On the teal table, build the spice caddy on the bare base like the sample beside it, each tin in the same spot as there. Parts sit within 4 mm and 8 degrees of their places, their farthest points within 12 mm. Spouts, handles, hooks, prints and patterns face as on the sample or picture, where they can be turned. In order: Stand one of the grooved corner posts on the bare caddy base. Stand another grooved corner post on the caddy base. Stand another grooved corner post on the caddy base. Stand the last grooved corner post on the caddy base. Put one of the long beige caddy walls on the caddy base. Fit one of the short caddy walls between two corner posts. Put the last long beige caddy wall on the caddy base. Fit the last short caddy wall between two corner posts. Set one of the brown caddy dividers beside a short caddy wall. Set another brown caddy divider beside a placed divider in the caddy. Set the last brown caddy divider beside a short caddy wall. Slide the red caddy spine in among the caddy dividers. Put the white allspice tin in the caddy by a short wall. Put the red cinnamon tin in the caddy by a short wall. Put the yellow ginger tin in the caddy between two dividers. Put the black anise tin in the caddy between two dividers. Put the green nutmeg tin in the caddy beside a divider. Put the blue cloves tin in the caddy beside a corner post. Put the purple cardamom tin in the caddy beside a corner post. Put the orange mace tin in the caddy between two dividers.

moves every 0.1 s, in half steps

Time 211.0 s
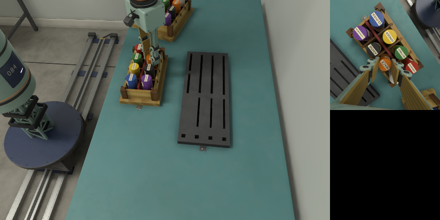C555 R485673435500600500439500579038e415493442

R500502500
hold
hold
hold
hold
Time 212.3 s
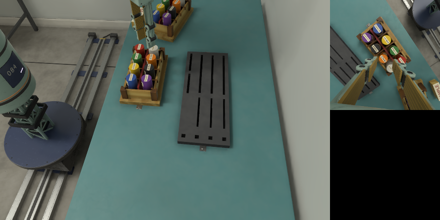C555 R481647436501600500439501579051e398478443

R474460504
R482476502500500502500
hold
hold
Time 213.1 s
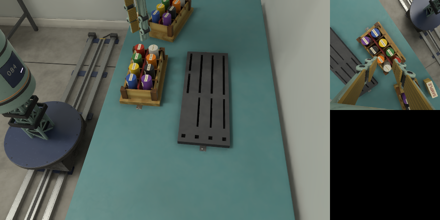C555 R477641436500600500439500579051e392474444

hold
hold
hold
hold
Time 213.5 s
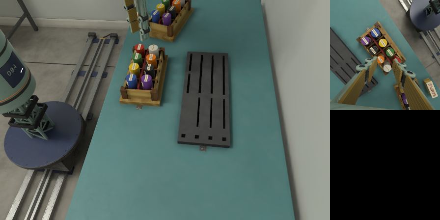C555 R477641436500600500439500579051e392474444

hold
hold
hold
hold
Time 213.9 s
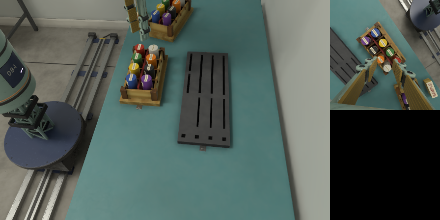C555 R477641436500600500439500579051e392474444

done
